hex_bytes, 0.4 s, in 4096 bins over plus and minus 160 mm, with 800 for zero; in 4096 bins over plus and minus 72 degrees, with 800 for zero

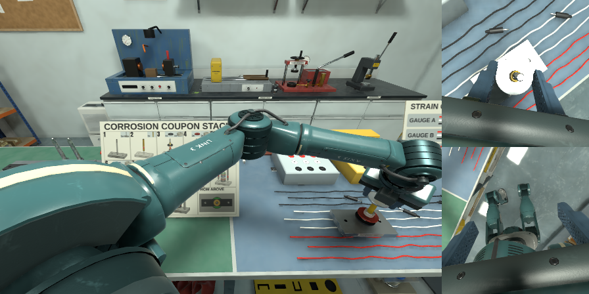R 292 54 55, 0 100 0, 72 0 -69, 110. L 423 379 318, 36 87 33, 67 0 -74, 48. Base. Head 44 34. Camera 503, 0 56 83, 100 0 0

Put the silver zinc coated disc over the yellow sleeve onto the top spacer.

8008008008008008000006D8807A0B8027FC8016E8800800800800800
